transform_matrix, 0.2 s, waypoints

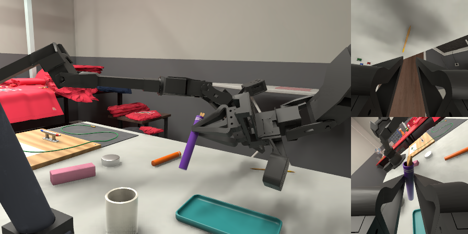R 293 -42 135, -17 95 -27, 82 -2 -57, 14. L 512 -117 59, 39 -62 -68, 85 53 0, 22. Camera -141 -219 256, 87 45 -20, 47 -88 3
right matrix: 0.549 0.819 -0.166 0.293 0.313 -0.017 0.950 -0.042 0.775 -0.573 -0.265 0.135; gripper: 0.014
left matrix: -0.364 0.846 0.391 0.512 0.573 0.534 -0.622 -0.117 -0.734 -0.002 -0.679 0.059; gripper: 0.022

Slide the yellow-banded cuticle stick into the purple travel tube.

right matrix: 0.548 0.820 -0.166 0.293 0.312 -0.016 0.950 -0.042 0.776 -0.572 -0.265 0.135; gripper: 0.010
left matrix: -0.362 0.846 0.392 0.512 0.571 0.534 -0.624 -0.117 -0.737 -0.002 -0.676 0.060; gripper: 0.021
